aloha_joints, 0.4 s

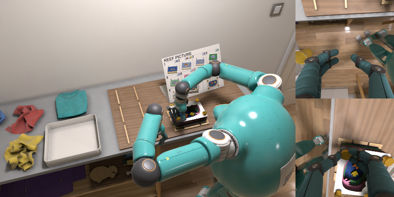R joints 88 25 -65 105 80 -98 113, 364 46 103, 1 1 -100, 95 -31 0, 16, tips 0 -16 146, 12 17 146, -12 17 146. L joints 94 103 -75 139 -75 82 -69, 301 305 184, 0 -1 -100, -59 -81 0, 28, tips 0 23 146, 12 -23 147, -12 -22 147. Torso joints 468. Base. Camera -181 785 1174, 52 -48 -71, -70 -71 -4
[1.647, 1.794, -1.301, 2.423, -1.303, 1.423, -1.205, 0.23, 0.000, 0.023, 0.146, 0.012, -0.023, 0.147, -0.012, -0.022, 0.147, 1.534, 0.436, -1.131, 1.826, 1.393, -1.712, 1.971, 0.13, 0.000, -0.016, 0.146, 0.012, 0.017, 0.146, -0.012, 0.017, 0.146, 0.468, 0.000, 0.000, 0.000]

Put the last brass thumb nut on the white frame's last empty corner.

[1.647, 1.794, -1.301, 2.423, -1.302, 1.423, -1.205, 0.22, 0.000, 0.023, 0.146, 0.012, -0.023, 0.147, -0.012, -0.022, 0.147, 1.497, 0.395, -1.083, 1.801, 1.354, -1.781, 2.762, 0.01, 0.000, -0.003, 0.141, 0.012, 0.009, 0.144, -0.012, 0.008, 0.143, 0.468, 0.000, 0.000, 0.000]
